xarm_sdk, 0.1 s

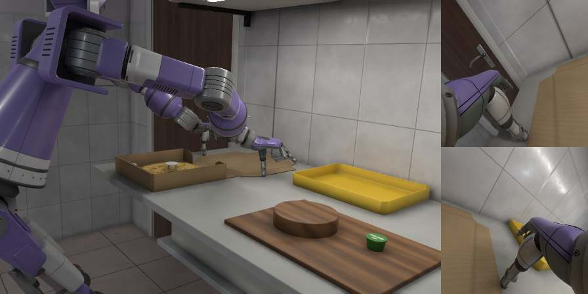R 698 -204 36, 39 -18 -90, 78 -46 43, 69, tips 12 -10 123, 15 105 124, 6 43 74, -10 40 66. L 696 198 37, 39 18 -90, -78 -47 -42, 67, tips 12 9 123, 15 -101 125, 6 -44 74, -10 -40 66. Base. Camera -271 -1152 381, 59 78 -21, 80 -60 3
right.set_servo_cartesian([698.2, -204.0, 36.4, 154.8, -2.4, 60.6])
right.set_gripper_position(609)
right.move_thumb(11.6, -9.6, 123.5)
right.move_index(15.4, 105.2, 123.9)
right.move_middle(6.2, 43.1, 73.7)
right.move_ring(-10.0, 40.5, 65.9)
left.set_servo_cartesian([696.4, 197.6, 36.6, -154.8, -2.6, -60.2])
left.set_gripper_position(589)
left.move_thumb(11.8, 9.2, 122.9)
left.move_index(15.4, -101.1, 125.2)
left.move_middle(6.1, -43.6, 74.0)
left.move_ring(-9.9, -40.3, 66.0)
base.move(0.0, 0.0, 0.0)

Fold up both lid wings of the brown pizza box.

right.set_servo_cartesian([698.2, -201.9, 36.8, 156.3, -5.8, 60.5])
right.set_gripper_position(676)
right.move_thumb(22.4, -17.4, 121.5)
right.move_index(15.5, 105.2, 124.0)
right.move_middle(6.2, 43.1, 73.4)
right.move_ring(-10.0, 40.5, 66.0)
left.set_servo_cartesian([697.0, 196.6, 37.4, -156.3, -5.7, -60.1])
left.set_gripper_position(612)
left.move_thumb(22.9, 11.2, 122.4)
left.move_index(15.4, -105.0, 123.3)
left.move_middle(6.1, -43.8, 73.7)
left.move_ring(-9.9, -40.3, 66.1)
